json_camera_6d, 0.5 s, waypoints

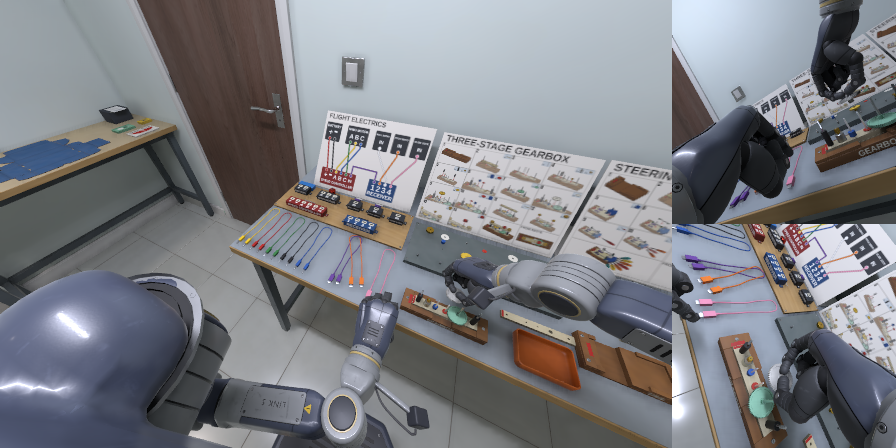R 280 163 525, 0 73 68, -23 -66 71, 0, tips 17 37 106, 21 53 108, 7 45 63, -10 43 56, -22 42 51. L 130 193 520, 39 0 92, -19 98 9, 0, tips 21 -44 80, 18 -48 125, 6 -43 74, -10 -40 66, -22 -38 60. Base. Camera 572, 0 -71 -70
{"right": {"position": [0.280, 0.163, 0.525], "rotation": [-0.973, 0.159, -0.168, -0.231, -0.662, 0.713], "gripper": 0.000, "thumb": [0.017, 0.037, 0.106], "index": [0.021, 0.053, 0.108], "middle": [0.007, 0.045, 0.063], "ring": [-0.010, 0.043, 0.056], "little": [-0.022, 0.042, 0.051]}, "left": {"position": [0.130, 0.193, 0.520], "rotation": [0.899, 0.211, -0.384, -0.193, 0.978, 0.085], "gripper": 0.000, "thumb": [0.021, -0.044, 0.080], "index": [0.018, -0.048, 0.125], "middle": [0.006, -0.043, 0.074], "ring": [-0.010, -0.040, 0.066], "little": [-0.022, -0.038, 0.060]}, "base": [0.000, 0.000, 0.000]}

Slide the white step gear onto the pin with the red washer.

{"right": {"position": [0.275, 0.172, 0.524], "rotation": [-0.973, 0.158, -0.170, -0.232, -0.687, 0.689], "gripper": 0.000, "thumb": [0.020, 0.046, 0.101], "index": [0.021, 0.044, 0.102], "middle": [0.007, 0.045, 0.063], "ring": [-0.011, 0.043, 0.056], "little": [-0.022, 0.042, 0.051]}, "left": {"position": [0.130, 0.192, 0.520], "rotation": [0.899, 0.210, -0.384, -0.192, 0.978, 0.085], "gripper": 0.000, "thumb": [0.021, -0.044, 0.081], "index": [0.017, -0.049, 0.125], "middle": [0.006, -0.043, 0.075], "ring": [-0.010, -0.041, 0.066], "little": [-0.022, -0.039, 0.061]}, "base": [0.000, 0.000, 0.000]}
